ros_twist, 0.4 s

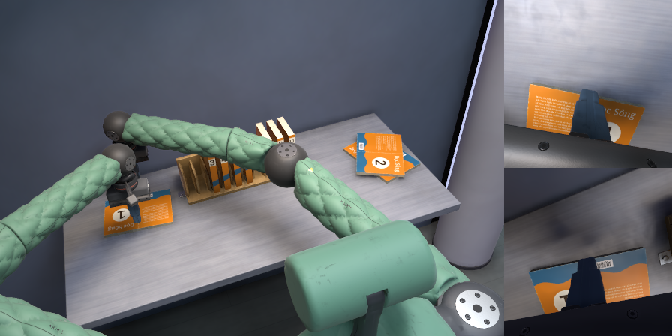R 931 317 84, 12 -2 -99, -12 -99 0, 0. L 742 341 83, -5 1 -100, 12 99 0, 0. Base. Camera -277 253 1067, 73 -19 -66, -32 -95 -8

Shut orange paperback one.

right_twist: {linear: {x: 0.008, y: 0.005, z: -0.091}, angular: {x: 0.00, y: -0.02, z: 0.00}}
right_gripper: {position: 0.000}
left_twist: {linear: {x: 0.023, y: -0.001, z: -0.090}, angular: {x: 0.00, y: 0.00, z: 0.00}}
left_gripper: {position: 0.000}
cmd_vel: {linear: {x: 0.000, y: 0.000}, angular: {z: 0.000}}
